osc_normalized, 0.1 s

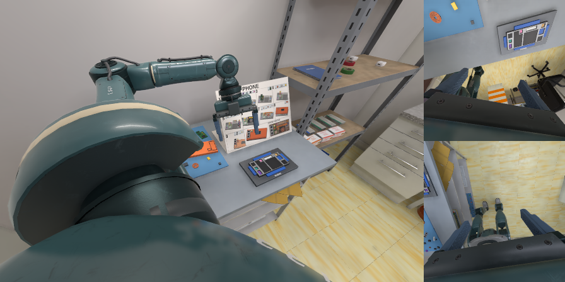R 328 -130 370, 0 0 -100, 0 -100 0, 110. L 358 360 228, 3 -41 -91, 83 -50 25, 110. Base. Head 58 43. Camera 73 71 563, 39 62 -68, 85 -53 0

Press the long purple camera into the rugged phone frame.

[0.000, 0.000, 0.000, 0.000, 0.000, 0.000, -1.00, -0.101, 0.099, -0.015, 0.056, 0.027, 0.118, -1.00, 0.000, 0.000, 0.000, 0.000, 0.000]
